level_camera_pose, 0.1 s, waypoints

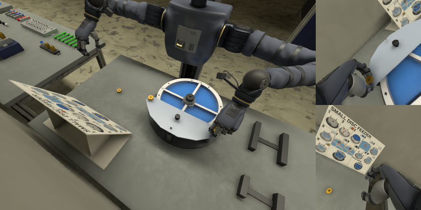R -308 399 619, 0 100 0, -67 0 -74, 36, tips 15 21 124, 24 72 125, 6 72 125, -10 40 66, -22 39 60. L 240 509 269, 1 100 0, 66 -1 75, 17, tips 17 -33 123, 24 -65 125, 6 -65 124, -9 -40 60, -21 -40 54. Base. Camera 641, 1 80 60, 100 -1 0
R423600405500600500433500426036t500500500i500500500m500500500r500500500l500500500 L560627317501600500566499575017t500500500i500500500m500500500r500500500l500500500 B500500500

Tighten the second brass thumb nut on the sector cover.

R423600405500600500434500425036t499500500m499500500r500501499 L560627317500600500589500545003t499484495i499510497m500509496r500499498l500500499
